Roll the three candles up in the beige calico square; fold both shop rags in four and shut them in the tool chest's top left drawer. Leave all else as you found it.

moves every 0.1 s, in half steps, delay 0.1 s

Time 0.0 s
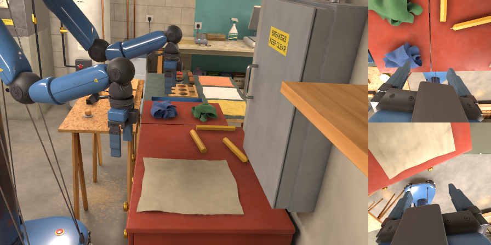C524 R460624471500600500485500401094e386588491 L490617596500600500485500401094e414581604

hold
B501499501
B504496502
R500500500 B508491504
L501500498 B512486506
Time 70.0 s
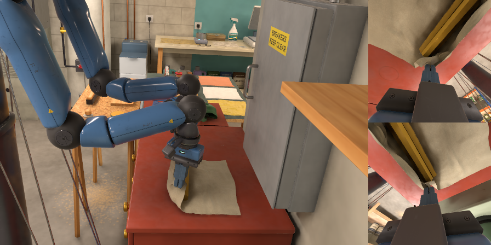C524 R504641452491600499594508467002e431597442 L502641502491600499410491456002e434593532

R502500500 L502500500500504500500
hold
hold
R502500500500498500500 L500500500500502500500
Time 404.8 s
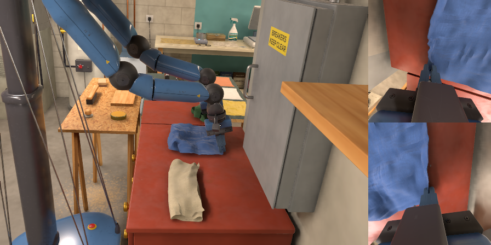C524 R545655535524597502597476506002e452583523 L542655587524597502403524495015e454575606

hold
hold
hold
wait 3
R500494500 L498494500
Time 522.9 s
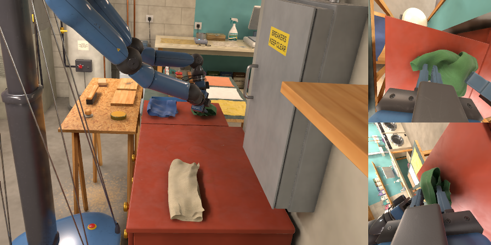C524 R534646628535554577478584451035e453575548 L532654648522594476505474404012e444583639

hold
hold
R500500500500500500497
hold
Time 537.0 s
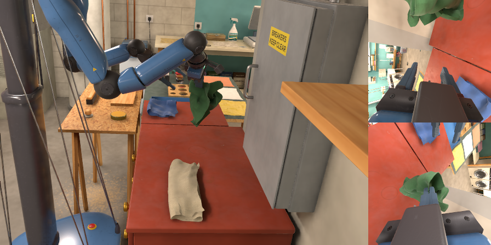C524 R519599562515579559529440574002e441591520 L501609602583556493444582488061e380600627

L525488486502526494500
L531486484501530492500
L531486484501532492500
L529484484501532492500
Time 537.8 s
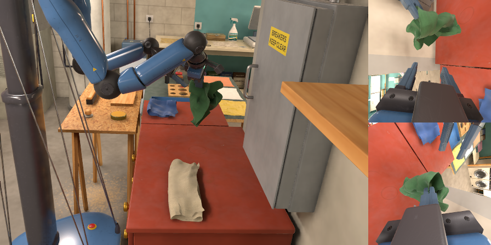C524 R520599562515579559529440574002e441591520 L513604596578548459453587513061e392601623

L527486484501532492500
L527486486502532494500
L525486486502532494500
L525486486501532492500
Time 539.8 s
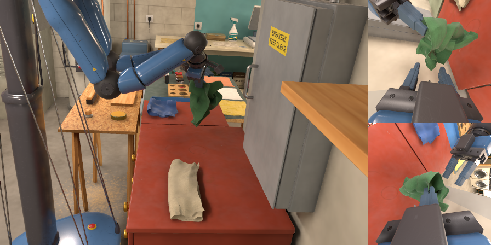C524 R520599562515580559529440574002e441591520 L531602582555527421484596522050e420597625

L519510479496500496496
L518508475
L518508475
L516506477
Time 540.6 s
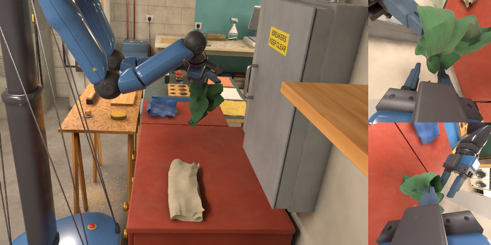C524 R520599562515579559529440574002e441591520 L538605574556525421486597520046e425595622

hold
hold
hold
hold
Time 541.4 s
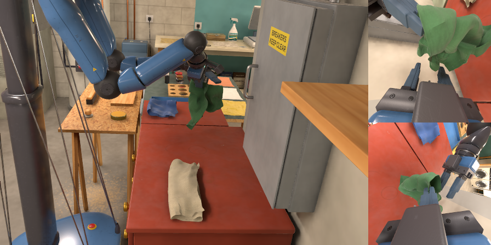C524 R520599562515579559529440574002e441591520 L538605574556525421486597520046e426595622

hold
hold
hold
hold
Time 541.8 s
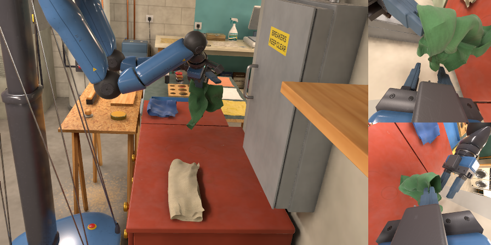C524 R520599562515579559529440574002e441591520 L538605574556525421486597520046e426595622

hold
hold
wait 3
L498500502500500500504
L496500504500500500518
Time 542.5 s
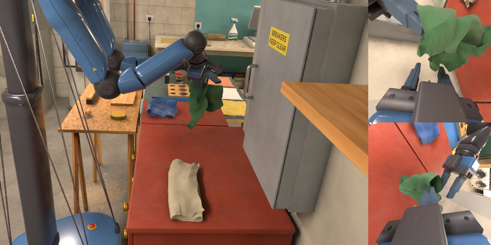C524 R520599562515579559529440574002e441591520 L538605574556525421486597520046e426595622

L494502506
L495502508500500500531
L493502511
L493504511500500498518
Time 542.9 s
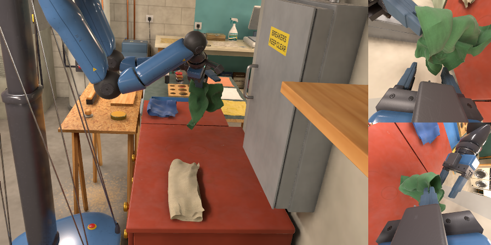C524 R520599562515579559529440574002e441591520 L537606576555525421486597520077e424595623

L494502506
L496502504
hold
hold
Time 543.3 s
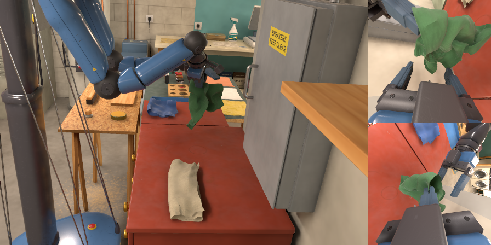C524 R520599562515580559529440574002e441591520 L536606577556524421487597520082e423595623

hold
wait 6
L500500498
L502500496500500500494
L506502494
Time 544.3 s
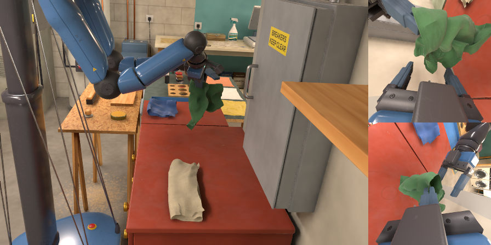C524 R520599562515580559529440574002e441591520 L536606577556524421486597520082e424595623

L507504491500500500487
L507504489
L509504487500500500495
L509504487
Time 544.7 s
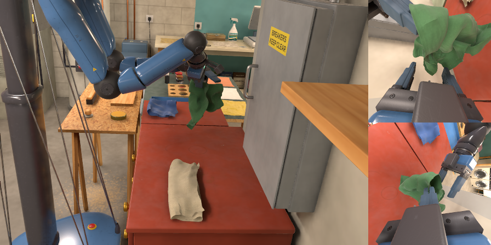C524 R520599562515580559529440574002e441591520 L538607575556524421486597520064e425595622

L507504489
L503502492
L502500496
hold
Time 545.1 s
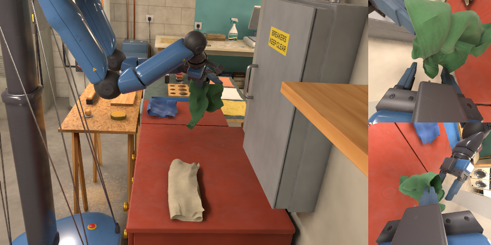C524 R520599562515580559529440574002e441591520 L539608572556524421487597520064e427594622

L500500500
hold
hold
L500500500500500500496
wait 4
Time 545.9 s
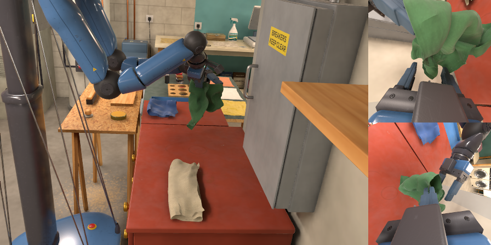C524 R520599562515579559529440574002e441591520 L539608572556524421486597520064e427594622

hold
L500498500500500500492
hold
L500500498500500500490
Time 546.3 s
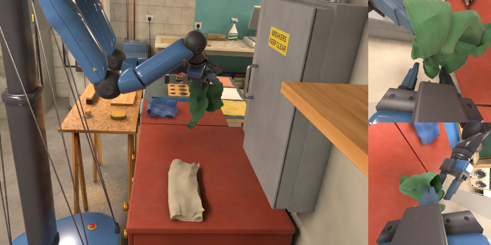C524 R520599562515579559529440574002e441591520 L539608572556524421486597520052e427594622

hold
hold
L500500500500500500490
L500500498
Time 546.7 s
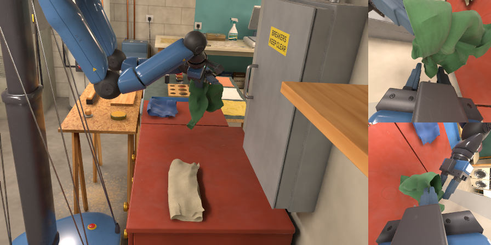C524 R520599562515579559529440574002e441591520 L539608572556524421486597520042e427594622

hold
hold
L500498500500500500489
hold
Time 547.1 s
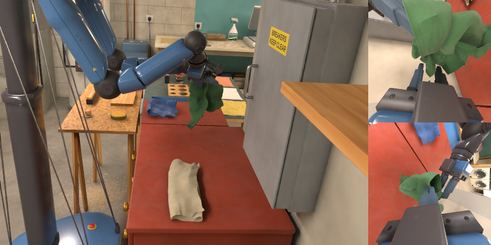C524 R520599562515579559529440574002e441591520 L539608572556524421486597520025e427594622

L500500500500500500490
L500500498
L502500498
hold
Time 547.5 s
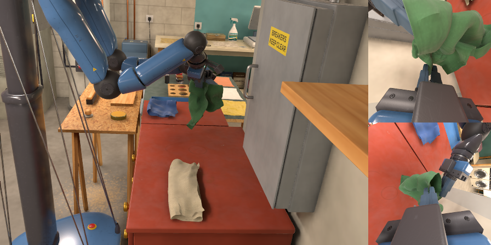C524 R520599562515580559529440574002e441591520 L540608571556524421486597520010e427594622

hold
L498500500500500500496
hold
L500500500
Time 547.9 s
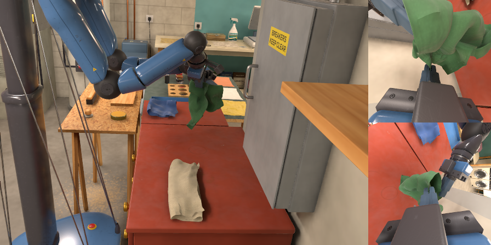C524 R520599562515579559529440574002e441591520 L540609571556524421486597520003e427594622

hold
hold
L500498500500498500495
hold
L498500498500500500500
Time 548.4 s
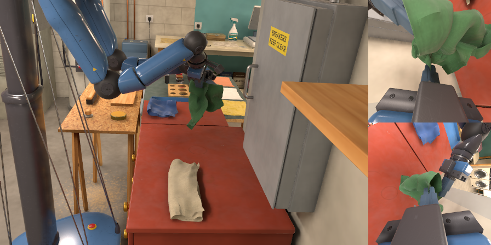C524 R520599562515580559529440574002e441591520 L540609571556524421486597520002e427594622

hold
L500500500
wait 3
R498498498498502500500 L496496500500498502500
R498498494498506500500 L494494502502494502500
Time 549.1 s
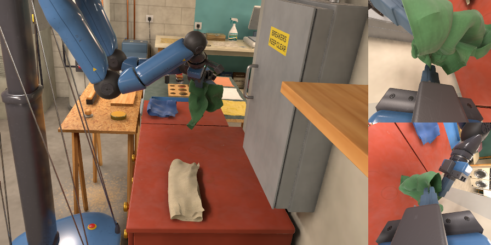C524 R520599561516580558529440574002e441591520 L540608571556525421485597520002e427594621

R495496490500512500500 L490494505504490504500
R493494486500518498500 L484492505507486508500
R491492483500522498500 L480486505509482509500
R491492481500526500500 L480486507509480511500
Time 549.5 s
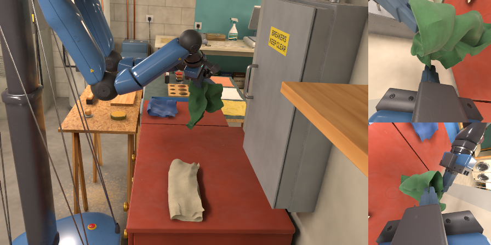C524 R519598559522580556537440571002e438592520 L537607572562530427480595522002e423596621

R491492481500526500500 L481486509509480511500
R491492481500526498500 L479486510511480511500
R493492480500526498500 L479486512511478511500
R491492481498526500500 L481484509509478511500
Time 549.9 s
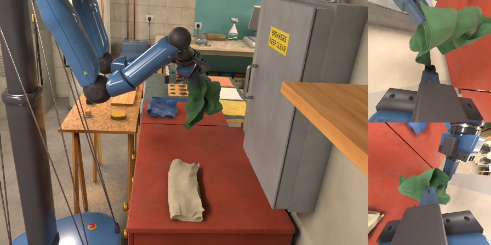C524 R516596554535580550551440561002e430595519 L532603575570542442466591525002e415598620

R490492479498528500500 L479486510509478511500
R490494479500528500500 L479486512511478511500
R490492479500526500500 L479486512509478513500
R490492479498526500500 L477486510507478514500
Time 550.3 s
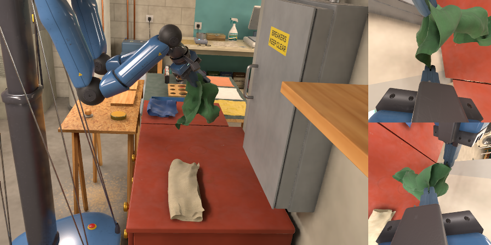C524 R514595550544580541562440549002e426597519 L527600577574552457454585525002e412599619

R492492478498526498500 L476486506507478514500
R491492481498526500500 L474486506507478514500
R491492481498526500500 L474486506505476514500
R492492478496526500500 L474486506505476514500
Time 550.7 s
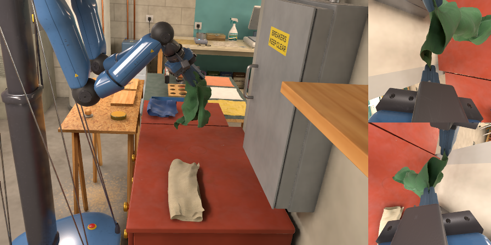C524 R513593547551579533570439538002e422598519 L522597577574560470444580520002e411599617

R492492476496526500500 L472486506505476516500
R490492477496526500500 L472486506505476516500
R490492475496528500500 L473486508505476516500
R490492473494528500500 L471486508505476516500
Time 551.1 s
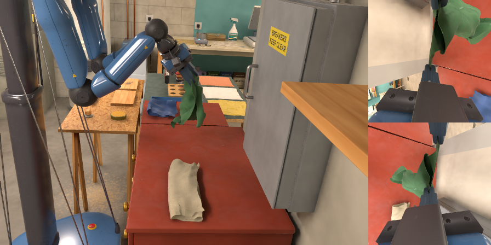C524 R511592543556579523575439525002e420598519 L516594577571568483433573511002e413598614

R490492479496526500500 L470486502505478516500
R491494483498526500500 L472486502505478516500
R493494482498522500500 L474486502503480516500
R493494482496520500500 L476488504503484514500
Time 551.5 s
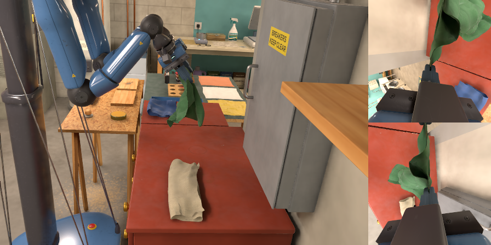C524 R509590539560580510579439510002e418599520 L509590577564577498423564500002e418596609

R495496484496516500500 L482494505505488510500
R497498488496510500500 L490496505504492506500
hold
R501500492498504500500 L499500508502498502500
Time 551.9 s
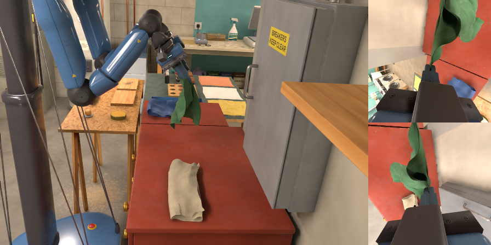C524 R508589538560580505580440505002e418599521 L506589577561580502421561496002e419595607

hold
hold
hold
hold
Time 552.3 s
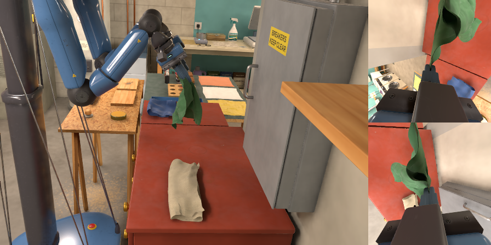C524 R508589538560580505580440504002e418599521 L506589577560580502420560496002e420595607

hold
hold
hold
hold
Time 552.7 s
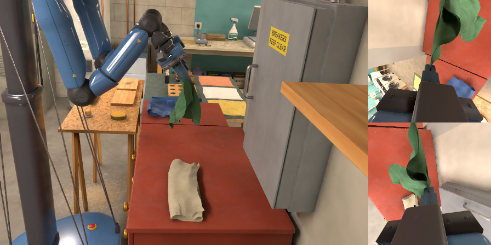C524 R508589538560580505580440504002e418599521 L506589577560580502420560496002e420595607

hold
hold
hold
hold
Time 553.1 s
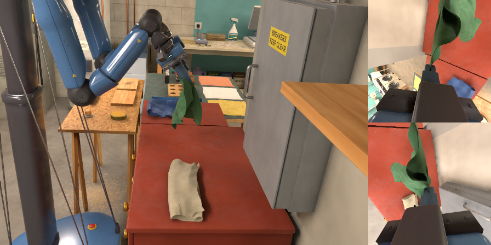C524 R508589538560580505580440504002e418599521 L506589577560580502420560496002e420595607

hold
hold
hold
hold
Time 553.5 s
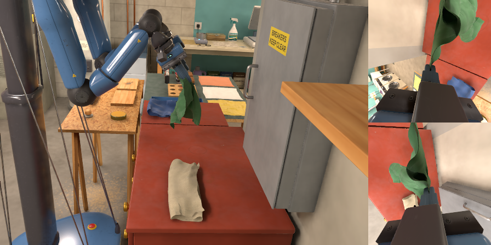C524 R508589538560580505580440504002e418599521 L506589577560580502420560496002e420595607

hold
hold
hold
hold
hold
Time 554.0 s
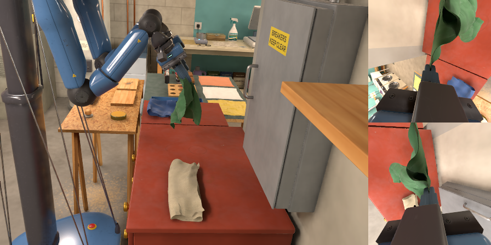C524 R508589538560580505580440504002e418599521 L506589577560580502420560496002e420595607

hold
R498506494 L497508508502498502500
R492514495496502502500 L492514507
R486522495496502504500 L484522507502500504500
